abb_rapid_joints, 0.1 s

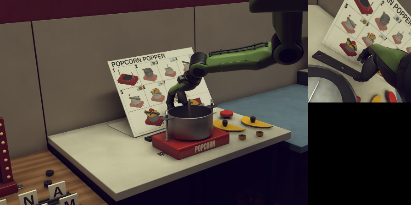R joints -10 29 93 -55 48, 420 -394 71, 1 -2 -100, 80 -59 2, 48, tips 15 15 124, 24 78 125, 7 78 125, -10 40 66. Torso joints 932. Base. Camera 43 966 528, 31 -91 -28, -95 -31 -5
MoveAbsJ [-10.0,28.6,93.0,-54.8,48.4], vmax, fine, tool0;
g_MoveTo 47.6;
Set_thumb [15.4,15.4,124.0];
Set_index [24.1,78.1,125.3];
Set_middle [6.7,77.9,125.0];
Set_ring [-9.9,40.4,65.7];
Set_torso [932.3];
Set_base [0.0,0.0,0.0];

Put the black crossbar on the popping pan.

MoveAbsJ [-9.8,28.3,92.0,-53.9,48.3], vmax, fine, tool0;
Set_ring [-10.0,40.4,65.8];
